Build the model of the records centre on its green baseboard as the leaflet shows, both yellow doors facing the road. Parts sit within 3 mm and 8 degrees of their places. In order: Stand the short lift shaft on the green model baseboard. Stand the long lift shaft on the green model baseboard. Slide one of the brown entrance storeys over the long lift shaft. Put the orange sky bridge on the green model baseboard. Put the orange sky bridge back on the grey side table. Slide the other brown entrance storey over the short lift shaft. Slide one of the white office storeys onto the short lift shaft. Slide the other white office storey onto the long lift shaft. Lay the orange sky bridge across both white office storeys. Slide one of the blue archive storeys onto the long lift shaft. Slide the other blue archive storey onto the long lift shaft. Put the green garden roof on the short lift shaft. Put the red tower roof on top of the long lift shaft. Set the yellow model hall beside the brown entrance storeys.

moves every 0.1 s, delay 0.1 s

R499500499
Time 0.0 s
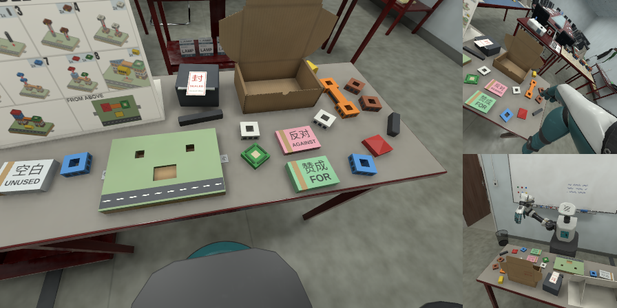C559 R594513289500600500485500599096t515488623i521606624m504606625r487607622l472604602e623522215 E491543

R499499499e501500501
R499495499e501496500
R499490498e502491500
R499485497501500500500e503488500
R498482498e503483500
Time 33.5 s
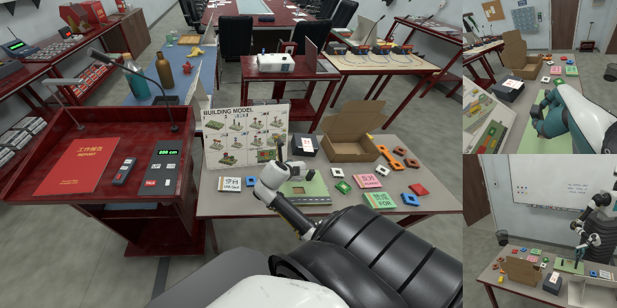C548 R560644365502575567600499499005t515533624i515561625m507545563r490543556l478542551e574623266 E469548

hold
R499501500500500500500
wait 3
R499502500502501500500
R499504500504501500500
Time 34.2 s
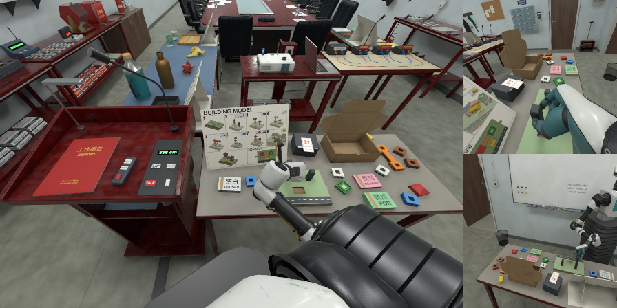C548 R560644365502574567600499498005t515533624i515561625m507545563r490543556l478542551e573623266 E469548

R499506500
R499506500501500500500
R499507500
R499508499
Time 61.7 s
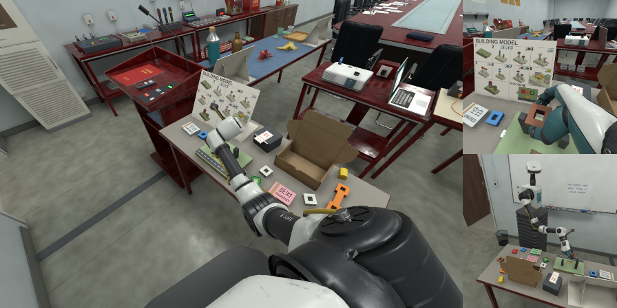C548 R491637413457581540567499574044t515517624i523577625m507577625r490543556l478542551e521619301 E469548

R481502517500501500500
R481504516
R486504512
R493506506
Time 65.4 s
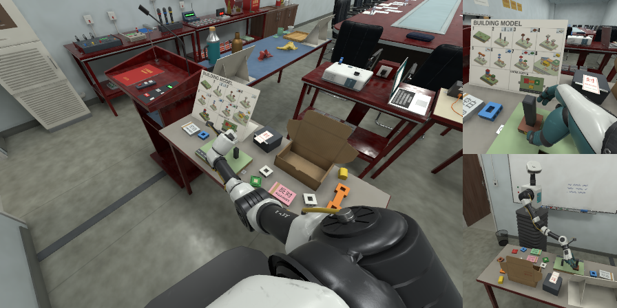C548 R487659419460581544567493574063t515508624i523586625m506587625r490541565l478539558e517617302 E469548

R544482482509508507500l500500501
R548489481510509511500
R549493481509509512500
R549496481508507510500
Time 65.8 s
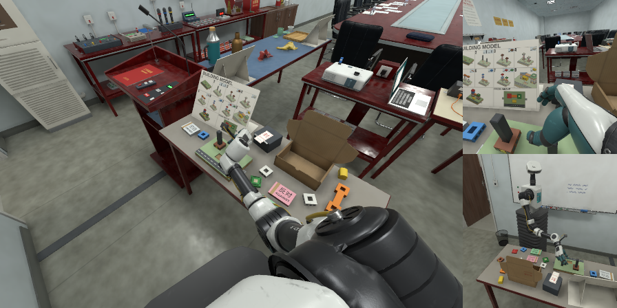C548 R506648411461570559575487565063t515508624i523586625m506586625r490540566l479539560e533626291 E469548

R549498481507505508500
R546500482505504505500
R539501485504503503500
R527501490
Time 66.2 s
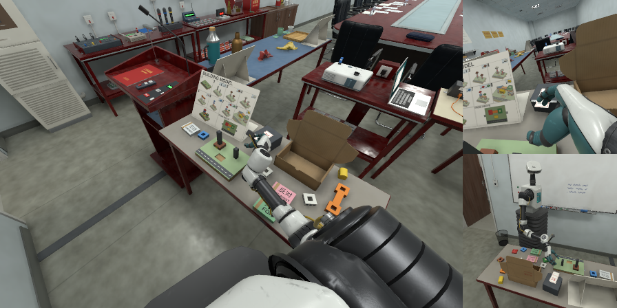C548 R527646404458559569581491557063t515508624i523586625m506586625r490540566l479539560e555626282 E469548

R516501494501501500500
R506500497
hold
R499501499
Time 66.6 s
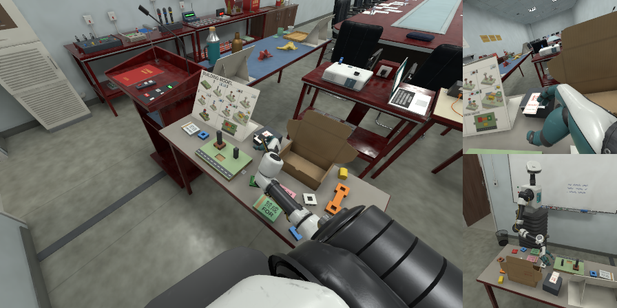C548 R535646401459557571582490556063t515508624i523586625m506586625r490540566l479539560e565624279 E469548

hold
B501500499
B506503490
B517508475
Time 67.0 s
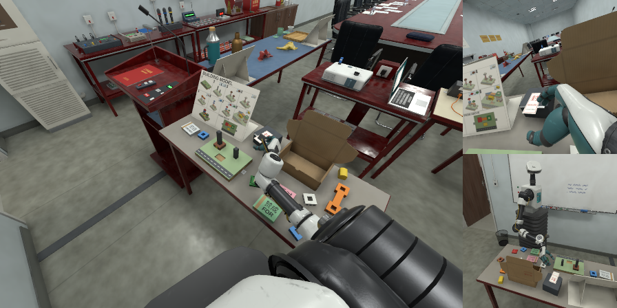C548 R535646401459557571582490556063t515508624i523586625m506586625r490540566l479539560e565624279 E469548

B529513459
R496501502 B537517448
B541518443
B539517444
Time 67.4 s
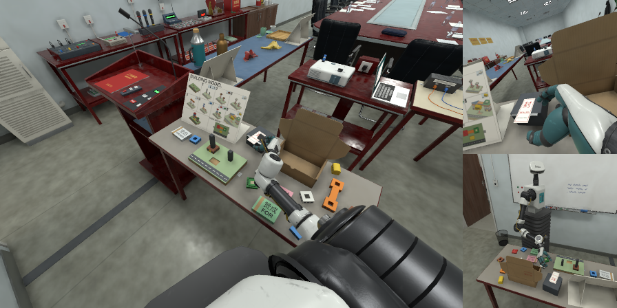C548 R535646401459557571582490556063t515508624i523586625m506586625r490540566l479539560e564624280 E469548

B532514454
B522511467
B510505485
hold
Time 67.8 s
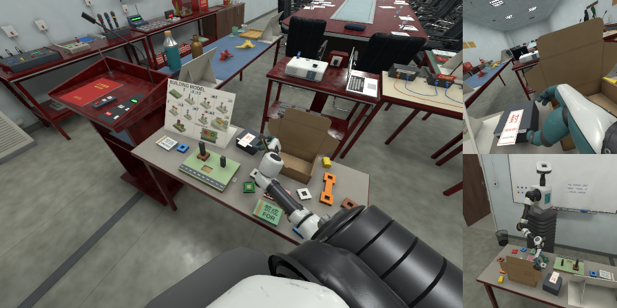C548 R536647401459558571582490556063t515508624i523586625m506586625r490540566l479539560e566624279 E469548

hold
hold
hold
E499500
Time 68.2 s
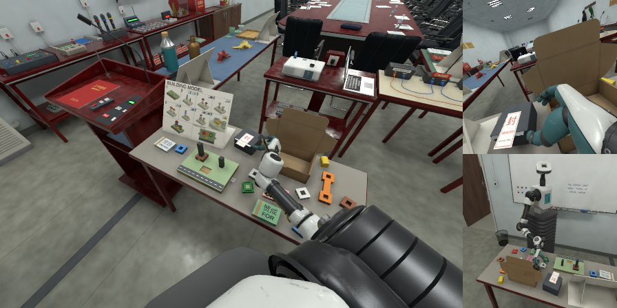C548 R535647401459557571582490556063t515508624i523586625m506586625r490540566l479539560e564624279 E469548

E484500
E456500
E423500
E400500
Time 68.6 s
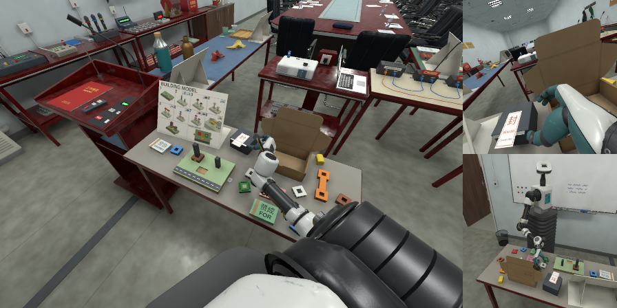C548 R525646403455557568579490561063t515508624i523586625m506586625r490540566l479539560e562624283 E465548

E395500
E412500
E444500
hold
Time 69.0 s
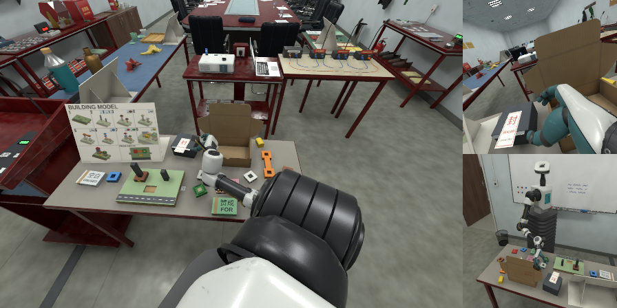C548 R460646400433557547551490585063t515508624i523586625m506586625r490540566l479539560e538624302 E444548

hold
hold
hold
hold
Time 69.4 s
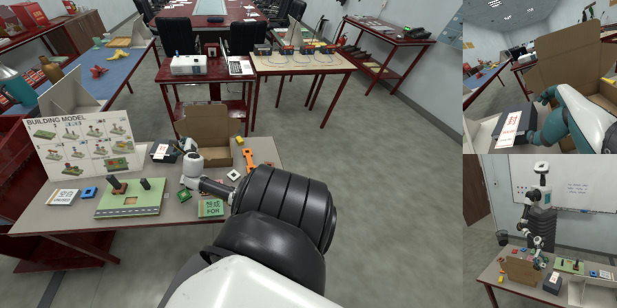C548 R436646393427557537539490592063t515508624i523586625m506586625r490540566l479539560e527624307 E436548

hold
R509501501499503500500
R519501503497507500500
R530501506495512500500
R537501507494515500500
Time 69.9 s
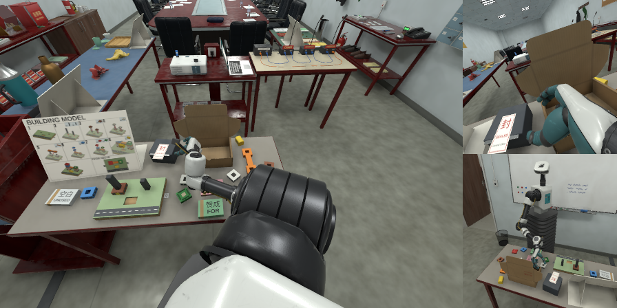C548 R442647394429558540545493589063t515508624i523586625m506586625r490540566l479539560e530623308 E435548

R541501508494516500500
R542501508494517499500
R543501508494518498500
R543501508495518498500
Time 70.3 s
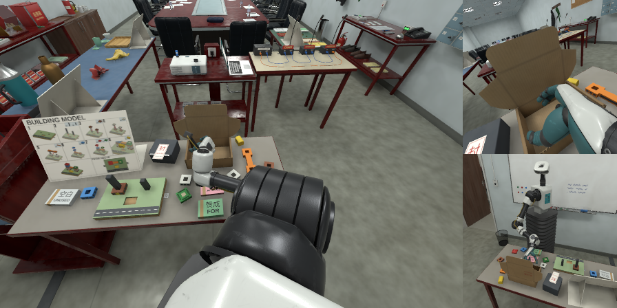C548 R460647398441563551565500576063t515508624i523586625m506586625r490540566l479539560e539619312 E435548

R542501508495518497500
R542501508495518496500
R542501507496517496500
R542501507496517495500
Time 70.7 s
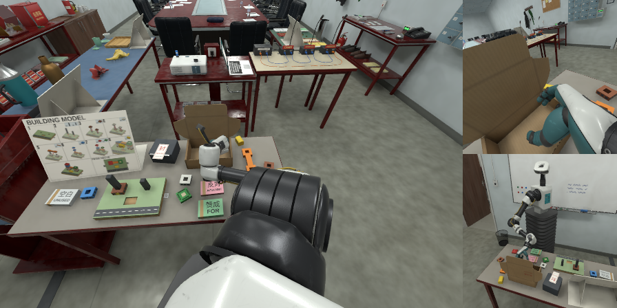C548 R477647402456568558581502559063t515508624i523586625m506586625r490540566l479539560e546612318 E435548

R542502507496517494500
R542504508496518494500
R542506508495517494500
R543508508494516493500
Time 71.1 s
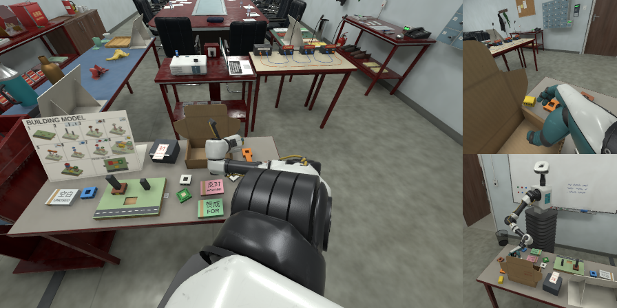C548 R496649405476574563593499537063t515508624i523586625m506586625r490540566l479539560e550604324 E435548

R541514508493515494500
R538520507491513495500
R530528507489508498500
R522534507489505501500
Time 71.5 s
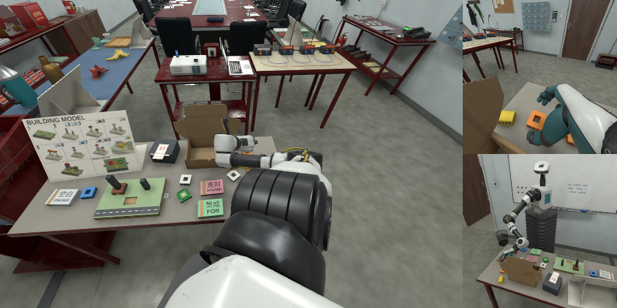C548 R516656409497583556599493516063t515508624i523586625m506586625r490540566l479539560e551599328 E435548

R513531505492502503500
R506523503495501504500
R502513501
R500506500
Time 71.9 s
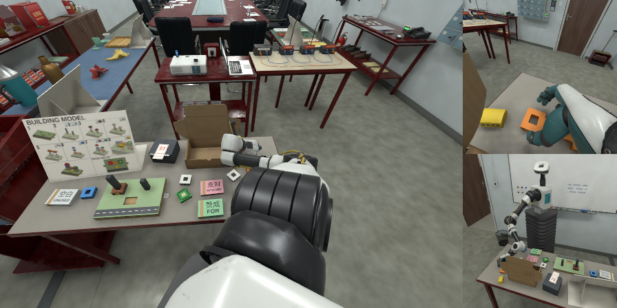C548 R521668411494588547599500513063t515508624i523586625m506586625r490540566l479539560e548602327 E435548

hold
hold
hold
R499508501500499500500
R499516503
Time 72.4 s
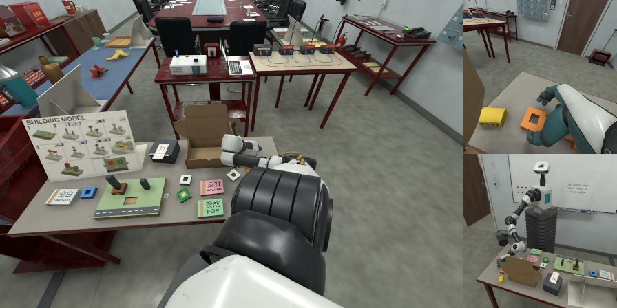C548 R521669411494588547599500513063t515508624i523586625m506586625r490540566l479539560e547603326 E435548

R499517502
R499513501
R499508500
hold
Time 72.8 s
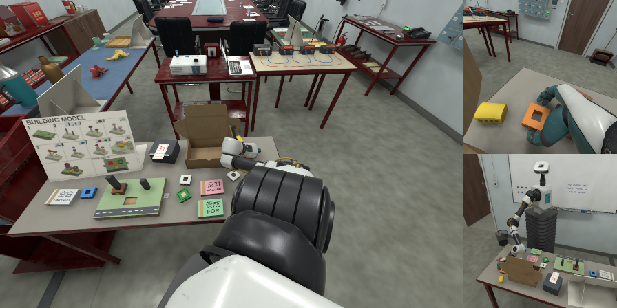C548 R521674412494588546599500514063t515508624i523586625m506586625r490540566l479539560e543608324 E435548

hold
Rt500506500i500494500m500494500
Rt500512500i500488500m500488500
Rt500512500i500488500
